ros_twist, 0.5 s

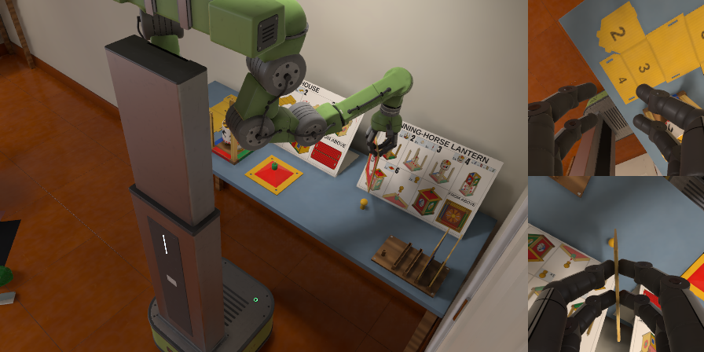R 440 -375 292, 0 1 -100, -54 84 1, 0, tips 18 -6 146, 18 8 146, -18 8 145, -18 -6 146. L 337 505 282, 0 0 -100, 84 -55 0, 39, tips 18 28 146, 18 -27 147, -18 -27 147, -18 27 147. Base. Camera -667 -729 1160, 59 44 -68, 62 -78 4

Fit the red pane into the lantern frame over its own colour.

right_twist: {linear: {x: 0.074, y: 0.227, z: 0.030}, angular: {x: -0.01, y: 0.00, z: 0.29}}
right_gripper: {position: 0.000}
right_thumb: {thumb_x: 0.000, thumb_y: 0.000, thumb_z: 0.000}
right_index: {index_x: 0.000, index_y: 0.000, index_z: 0.000}
right_middle: {middle_x: 0.000, middle_y: 0.000, middle_z: 0.000}
right_ring: {ring_x: 0.000, ring_y: 0.000, ring_z: 0.000}
left_twist: {linear: {x: 0.000, y: 0.000, z: 0.000}, angular: {x: 0.00, y: 0.00, z: 0.00}}
left_gripper: {position: 0.039}
left_thumb: {thumb_x: 0.000, thumb_y: 0.000, thumb_z: 0.000}
left_index: {index_x: 0.000, index_y: 0.000, index_z: 0.000}
left_middle: {middle_x: 0.000, middle_y: 0.000, middle_z: 0.000}
left_ring: {ring_x: 0.000, ring_y: 0.000, ring_z: 0.000}
cmd_vel: {linear: {x: 0.000, y: 0.000}, angular: {z: 0.000}}
